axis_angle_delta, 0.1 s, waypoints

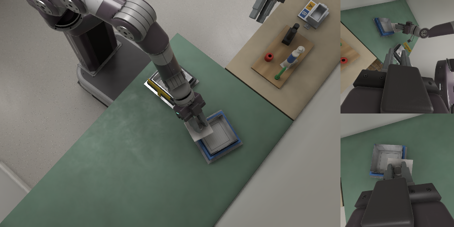R 616 -177 110, 68 -16 -72, -17 -98 6, 25. L 563 185 296, 11 -87 -47, -76 -38 53, 22. Base. Camera 684 -482 1314, -14 22 -96, 80 60 2

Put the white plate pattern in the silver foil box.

right position: 2.6 1.3 -0.3; rotation: -0.89 0.20 0.41 1.2; gripper: 1.9
left position: 0.0 0.0 0.0; rotation: -0.56 0.38 -0.74 0.1
base: 0.0 0.0 0.0
